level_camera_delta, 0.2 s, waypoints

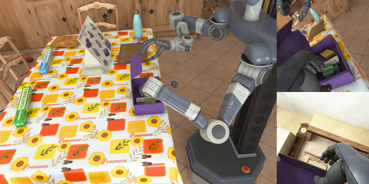R -5 567 1013, -78 50 -38, -55 -84 3, 43, tips 15 18 124, 21 75 125, 4 75 125, -12 76 122, -28 78 109. L 8 725 847, 0 99 16, 17 16 -97, 43, tips 15 -18 124, 21 -76 125, 4 -76 125, -13 -76 122, -28 -78 110. Base. Camera 1593, -5 62 78, 100 8 0

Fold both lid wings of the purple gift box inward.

R507516555480492483500t500500500i500499500m500500500r500500500l501500500 L502485482518472496499t500500500i500500500m500500500l500500500 B500500500
